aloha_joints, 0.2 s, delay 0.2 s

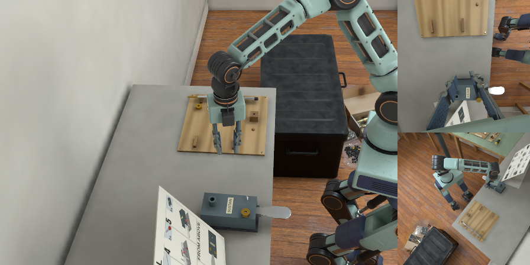R joints 14 33 61 95 149 -69 116, 457 247 1005, 1 1 -100, -88 -47 -2, 36. Torso joints 309. Base. Camera 113 1065 1957, 33 -63 -71, -92 -39 -9
[0.239, 0.576, 1.063, 1.665, 2.607, -1.206, 2.026, 0.26, 0.309, 0.000, 0.000, 0.000]

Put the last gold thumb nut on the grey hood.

[0.384, 0.647, 1.059, 1.566, 2.555, -1.263, 1.689, 0.26, 0.309, 0.000, 0.000, 0.000]
